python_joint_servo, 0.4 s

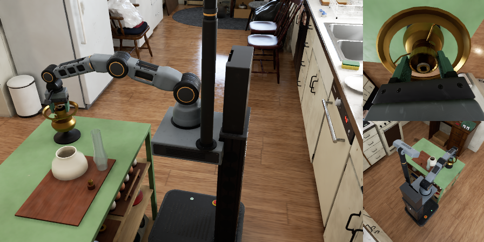R joints -6 65 42 0 74 76, 687 65 170, 0 0 -100, 94 34 0, 59. Torso joints 552. Base. Camera -249 1284 1017, 21 -81 -55, -97 -24 -2
arm.servo_j([-0.104, 1.127, 0.731, -0.001, 1.285, 1.327])
arm.gripper.move(0.059)
torso.move(0.552)
base.move(0.000, 0.000, 0.000)

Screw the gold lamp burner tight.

arm.servo_j([-0.102, 1.135, 0.728, 0.003, 1.290, 1.341])
arm.gripper.move(0.074)
